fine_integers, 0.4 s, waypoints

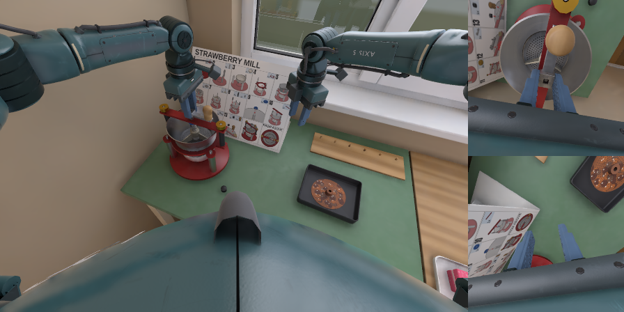R 578 -186 202, 0 0 -100, -91 -41 0, 38. L 578 136 222, 0 1 -100, -92 39 0, 22. Base. Head 1 53. Camera 104 1 623, 61 1 -79, 1 -100 0
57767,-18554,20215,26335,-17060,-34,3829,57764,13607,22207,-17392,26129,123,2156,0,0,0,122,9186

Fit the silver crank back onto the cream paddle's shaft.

57760,-18559,20220,26335,-17061,-32,3829,57774,13605,21257,-17392,26132,111,1010,1,3,1,123,9173
